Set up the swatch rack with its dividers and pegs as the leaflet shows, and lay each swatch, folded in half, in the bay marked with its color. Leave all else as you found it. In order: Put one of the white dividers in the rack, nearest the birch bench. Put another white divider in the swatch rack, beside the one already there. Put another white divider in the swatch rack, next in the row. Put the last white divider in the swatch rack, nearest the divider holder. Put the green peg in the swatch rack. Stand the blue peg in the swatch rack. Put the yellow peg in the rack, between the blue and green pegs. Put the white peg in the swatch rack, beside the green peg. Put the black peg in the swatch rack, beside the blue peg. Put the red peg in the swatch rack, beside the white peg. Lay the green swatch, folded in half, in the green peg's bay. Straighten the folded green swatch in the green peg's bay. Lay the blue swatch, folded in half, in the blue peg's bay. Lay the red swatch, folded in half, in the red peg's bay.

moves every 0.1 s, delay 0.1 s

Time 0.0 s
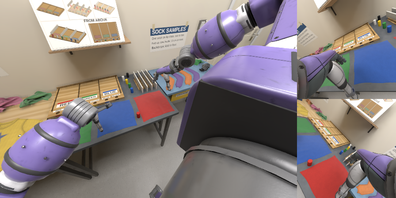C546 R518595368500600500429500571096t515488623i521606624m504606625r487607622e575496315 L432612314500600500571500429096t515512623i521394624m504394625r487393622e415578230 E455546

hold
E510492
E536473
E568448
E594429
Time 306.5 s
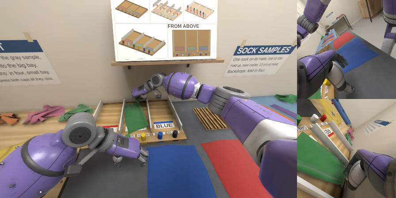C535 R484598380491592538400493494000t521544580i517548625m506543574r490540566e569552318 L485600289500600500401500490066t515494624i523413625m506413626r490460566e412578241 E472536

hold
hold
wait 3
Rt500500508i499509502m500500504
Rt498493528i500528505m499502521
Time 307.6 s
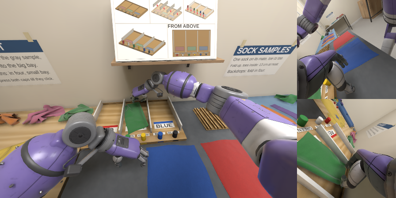C535 R485597380491592537401495488045t517517623i518589628m505565617r490540566e567552318 L485600289501600500401500490066t515494624i523413625m506413626r490460566e412578241 E472536

Rt499490498m501518500
hold
hold
Rt500506501i501499500m500498500
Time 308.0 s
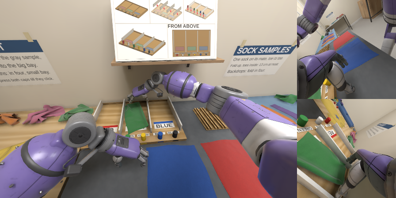C535 R485597380491592537401495488096t515489623i523603625m506605626r490540566e567552318 L485600289501600500401500490066t515494624i523413625m506413626r490460566e412578241 E472536

Rt500512501i501493500m500491500
Rt500515501i500491500m500488500
Rt500512500i500493499m500489500
Rt500511500i500492499m500488500
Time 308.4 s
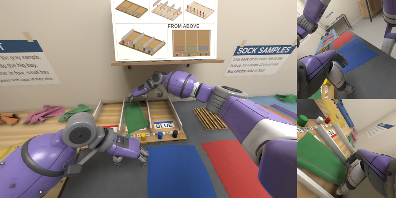C535 R485597380491592537401495488082t515500625i524595626m506598625r490540566e567552318 L485600289501600500401500490066t515494624i523413625m506413626r490460566e412578241 E472536

Rt500512500i500490500m500488500
Rt500513500i500488500m500488500
Rt500511500i500488500m500488500
Rt500508500i500488500m500488500
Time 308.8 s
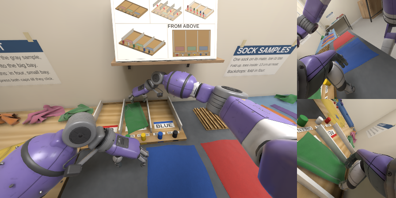C535 R485597380491592537401495488054t515514625i524583626m506583626r490540566e567552318 L485600289501600500401500490066t515494624i523413625m506413626r490460566e412578241 E472536

Rt500501500i500499500m500498500
Rt501507499i500497500m500496499r500500498
Rt500499500m500499500r500500499
Rt500504499i500495499m500495499
